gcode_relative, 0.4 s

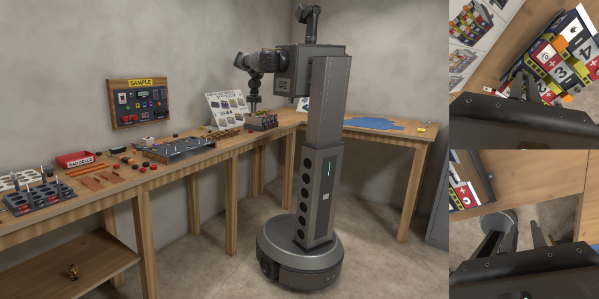R 498 -290 1034, 0 0 -100, 38 -92 0, 27. L 571 8 973, 0 0 -100, -62 -79 0, 10. Base. Camera -1140 1154 1321, 84 -44 -30, -46 -89 0

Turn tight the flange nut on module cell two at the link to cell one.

T2 G91 G1 X0.3 Y0.6 Z2.2 A0.3 B0.1 C-30.7 S0.2
